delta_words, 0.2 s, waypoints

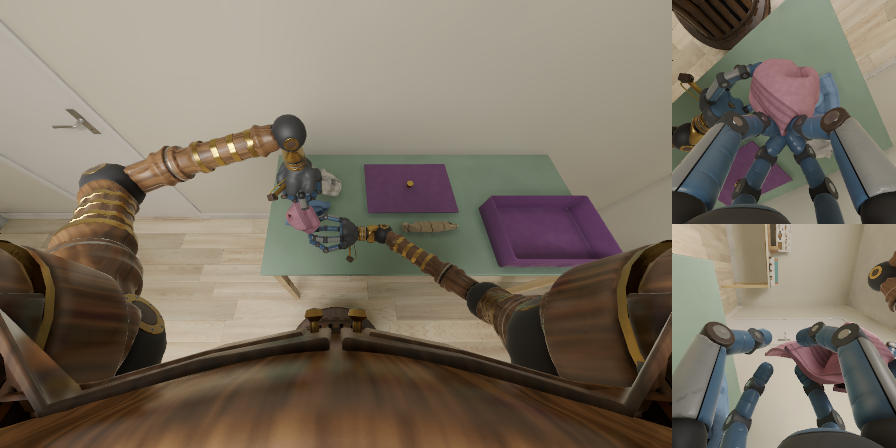R -90 818 387, -100 -3 -1, 2 -71 71, 48, tips 0 -34 179, 34 0 179, 0 34 179, -34 0 179. L -111 653 437, 0 100 0, -99 0 -16, 3, tips 0 15 175, 13 -4 174, -1 -8 171, -10 4 173. Base. Head 0 62. Camera 1786, 0 89 47, 100 0 0

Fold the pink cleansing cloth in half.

R left 3 tipaway 0 close 1i500500500m500500500r500500500 L right 0 close 3t500488492i481503489m500512492r515496490 B500500500 E501500
